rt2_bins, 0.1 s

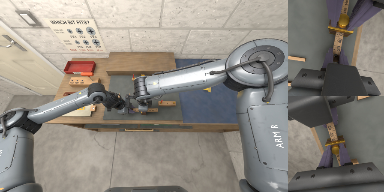R 419 -4 85, 0 0 -100, 100 -9 0, 23. L 421 71 43, 0 -47 -88, -100 2 -1, 19. Base. Head -1 65. Camera 221 -1 686, 43 -1 -90, -2 -100 0

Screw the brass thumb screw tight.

0 128 128 128 128 128 82 207 128 128 128 128 128 128 234 128 128 128 128 128
